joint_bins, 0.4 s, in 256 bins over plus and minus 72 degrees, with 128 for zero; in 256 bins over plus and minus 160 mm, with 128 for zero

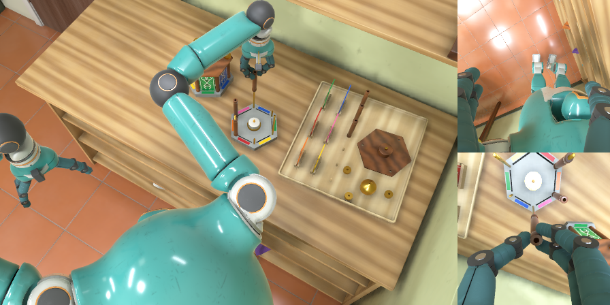R joints 124 12 102 96 78 95 34, 451 -465 221, 2 1 -100, 44 90 2, 3, tips 0 -11 145, 12 11 147, -12 9 147. L joints 131 72 -58 121 -47 106 -1, 300 146 377, 0 0 -100, 0 -100 0, 126, tips 0 75 145, 12 -74 147, -12 -74 147. Torso joints 437. Base. Camera -225 -51 1257, 41 -19 -89, -47 -88 -3

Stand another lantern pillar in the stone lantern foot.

127 128 129 129 129 127 127 0 128 128 128 128 128 128 128 128 128 128 128 128 128 128 128 128 255 128 128 128 128 128 128 128 128 128 128 128 128 128
